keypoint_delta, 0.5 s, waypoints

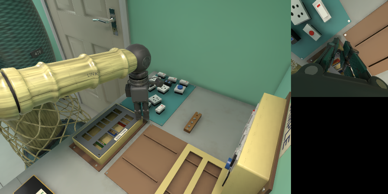R -30 479 481, 3 100 0, -1 0 -100, 16. Camera 1321, -2 64 77, 100 4 0

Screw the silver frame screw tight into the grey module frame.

R493501512467499488529499523
